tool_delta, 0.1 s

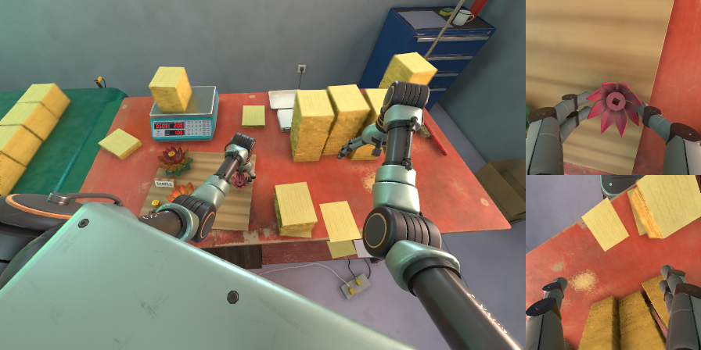R 329 544 412, 0 100 0, -92 0 38, 126, tips 0 -75 146, 12 74 147, -12 74 147. L -103 777 479, -15 99 0, 99 15 -3, 60, tips 0 40 145, 12 -38 146, -12 -38 147. Base. Camera 1607, 0 84 55, 100 0 0

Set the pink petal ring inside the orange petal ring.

R500500500500500500500 L494484482500500497485t500486498i500510499m500510499 B500500500
